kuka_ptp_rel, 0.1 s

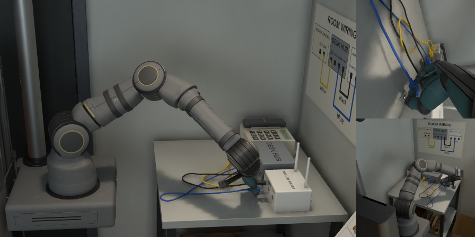R joints -12 53 -50 86 -93 -82 21, 564 -64 31, 43 3 -90, 2 100 4, 5, tips 15 27 90, 16 50 92, 5 38 52. Torso joints 517. Base. Camera 220 -1265 767, 9 92 -39, 100 -9 2

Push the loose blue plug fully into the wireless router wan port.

PTP_REL {A1 0.29, A2 0.37, A3 0.16, A4 -0.90, A5 0.07, A6 -0.01, A7 0.49}
GRIP(0.0)
